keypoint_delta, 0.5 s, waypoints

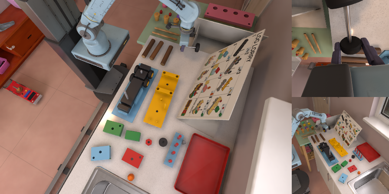R 164 710 617, 0 100 0, -18 0 -98, 46. Base. Camera 769, -6 92 38, 100 6 0

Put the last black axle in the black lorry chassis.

R390434382512491521507506542 B500500500
